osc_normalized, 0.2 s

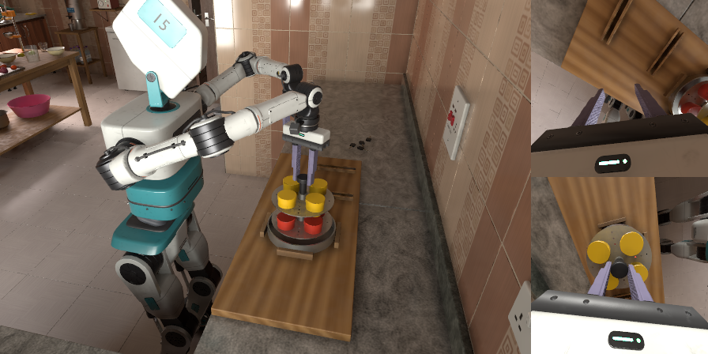R 513 -22 232, -1 -1 -100, -93 37 1, 38. L 420 300 195, 2 2 -100, 66 -75 0, 71. Base. Camera 652 -1007 832, -22 83 -51, 97 25 -1

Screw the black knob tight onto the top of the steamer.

[0.003, 0.000, -0.001, 0.007, -0.013, -0.660, 1.00, 0.000, 0.000, 0.000, 0.000, 0.000, 0.000, -0.11, 0.000, 0.000, 0.000]
